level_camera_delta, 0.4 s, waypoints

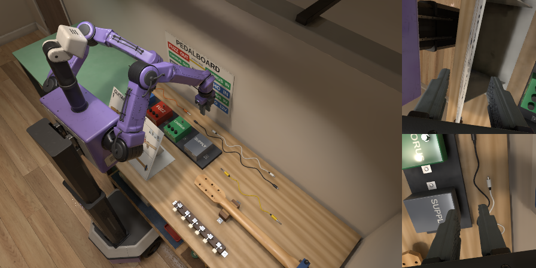R 14 1146 1008, 0 100 0, 71 0 70, 26. L -297 1058 993, -36 87 -34, 64 50 59, 50. Base. Camera 2214, 0 80 60, 100 1 0

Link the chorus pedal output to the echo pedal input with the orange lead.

R500500500500500500500 L497507499500500500496 B500500500
